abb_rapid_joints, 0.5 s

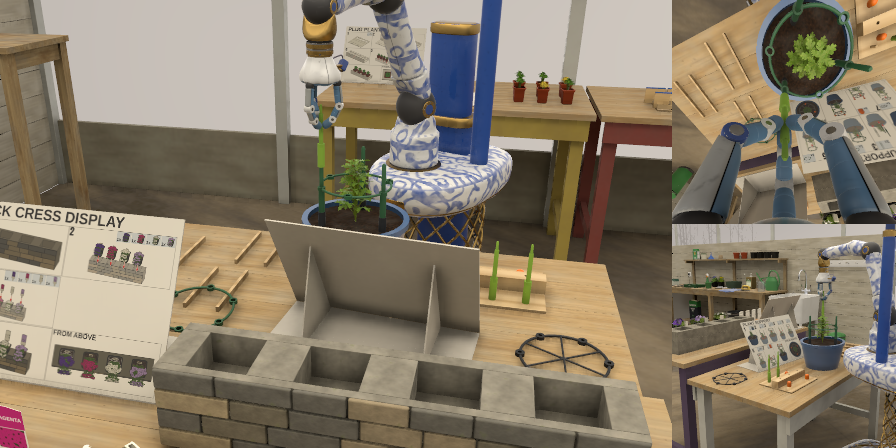R joints 17 19 24 80 -8 83 -53, 522 5 394, -1 0 -100, 50 87 -1, 4, tips 0 -10 146, 10 6 146, -8 5 146. Torso joints 484. Base. Camera 1725 886 769, -76 -53 -39, -57 82 0
MoveAbsJ [17.4,19.2,24.4,79.9,-8.0,82.9,-53.4], vmax, fine, tool0;
g_MoveTo 4.2;
Set_thumb [0.0,-9.7,146.2];
Set_index [9.8,5.7,146.2];
Set_middle [-7.9,4.9,146.0];
Set_torso [483.9];
Set_base [0.0,0.0,0.0];

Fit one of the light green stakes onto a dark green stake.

MoveAbsJ [17.6,19.1,24.3,82.4,-8.0,80.4,-53.3], vmax, fine, tool0;
g_MoveTo 0.0;
Set_thumb [0.0,3.0,139.9];
Set_index [-6.4,-5.1,135.3];
Set_middle [7.8,-4.6,135.9];
Set_base [0.1,-0.1,0.0];
